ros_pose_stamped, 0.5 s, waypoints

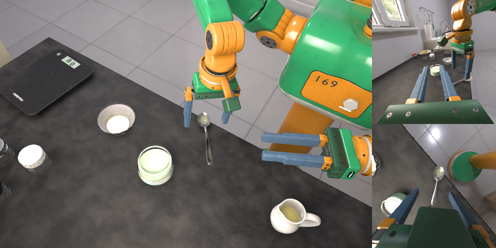R 302 -222 71, 2 -4 -100, -67 74 -4, 80. L 355 -71 166, 41 -91 -10, -91 -41 -6, 28. Camera 651 -68 577, -50 -30 -81, -55 84 3
right_pose: {position: {x: 0.3016, y: -0.2222, z: 0.0713}, orientation: {x: -0.362, y: 0.932, z: -0.021, w: 0.001}}
right_gripper: {position: 0.0800}
left_pose: {position: {x: 0.3549, y: -0.0709, z: 0.1659}, orientation: {x: 0.612, y: -0.421, z: 0.573, w: 0.346}}
left_gripper: {position: 0.0284}

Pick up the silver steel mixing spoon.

right_pose: {position: {x: 0.2951, y: -0.2197, z: 0.0692}, orientation: {x: -0.320, y: 0.947, z: -0.002, w: 0.004}}
left_pose: {position: {x: 0.3656, y: -0.0695, z: 0.1703}, orientation: {x: 0.626, y: -0.367, z: 0.589, w: 0.355}}
